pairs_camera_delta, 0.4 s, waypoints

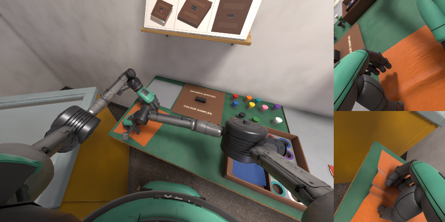R -186 110 615, 1 63 78, -88 -36 31, 44, tips 15 18 124, 21 70 124, 4 83 124, -12 79 122, -27 81 109. L -110 -14 685, 2 63 78, -89 -34 30, 70, tips 15 -4 124, 21 -89 126, 4 -89 125, -13 -90 122, -28 -91 108. Base. Head 8 46. Camera 560, -1 -62 -78

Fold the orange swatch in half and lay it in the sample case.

R: position x=+0 y=+3 z=+4 rotation rx=+0.0 ry=-0.1 rz=+0.0 grip=-44 thumb thumb_x=+3 thumb_y=+31 thumb_z=-7 index index_x=-1 index_y=-18 index_z=-4 middle middle_x=+0 middle_y=-17 middle_z=-2 ring ring_x=+0 ring_y=-13 ring_z=+0 little little_x=+0 little_y=-13 little_z=+0 | L: position x=-1 y=+0 z=+1 rotation rx=-0.1 ry=+0.0 rz=+0.0 grip=+1 thumb thumb_x=+0 thumb_y=+0 thumb_z=+0 index index_x=+0 index_y=+0 index_z=+0 middle middle_x=+0 middle_y=+0 middle_z=+0 ring ring_x=+0 ring_y=+0 ring_z=+0 little little_x=+0 little_y=+0 little_z=+0 | base forward=+0 left=+0 turn_left=+0.0 | head pan=+0.1 tilt=+0.0
